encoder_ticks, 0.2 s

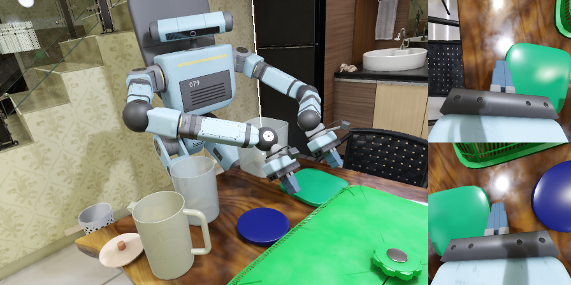R joints 85 26 -104 79 -129 55 71, 782 -153 58, 61 0 -79, 0 -100 0, 0. L joints 63 15 -70 74 -151 71 58, 781 64 58, 64 0 -77, 0 -100 0, 0. Torso joints 217. Camera 1262 -700 539, -79 48 -39, 57 81 -13
3012,2341,863,2944,583,2671,2855,0,2766,2218,1250,2892,326,2854,2711,0,217

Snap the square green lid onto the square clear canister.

2999,2334,858,2939,568,2661,2864,0,2756,2225,1234,2899,305,2840,2737,0,217
